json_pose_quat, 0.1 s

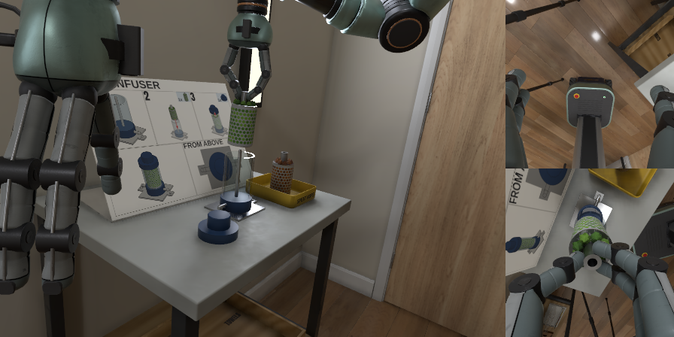R 461 -435 262, 0 0 -100, -96 28 0, 8, tips 0 -13 145, 12 11 146, -12 13 147. L 622 30 188, 0 0 -100, 0 -100 0, 126, tips 0 75 145, 12 -74 147, -12 -74 147. Base. Camera 534 277 297, -14 -95 -27, -99 12 9
{"right": {"position": [0.461, -0.435, 0.262], "rotation": [0.000, -0.599, 0.801, 0.000], "gripper": 0.008, "thumb": [0.000, -0.013, 0.145], "index": [0.012, 0.011, 0.146], "middle": [-0.012, 0.013, 0.147]}, "left": {"position": [0.622, 0.030, 0.188], "rotation": [0.001, -1.000, 0.000, 0.001], "gripper": 0.126, "thumb": [0.000, 0.075, 0.145], "index": [0.012, -0.074, 0.147], "middle": [-0.012, -0.074, 0.147]}, "base": [0.000, 0.000, 0.000]}

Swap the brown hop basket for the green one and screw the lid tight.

{"right": {"position": [0.460, -0.434, 0.258], "gripper": 0.000, "thumb": [0.000, 0.001, 0.139], "index": [0.012, 0.001, 0.142], "middle": [-0.012, 0.000, 0.142]}}
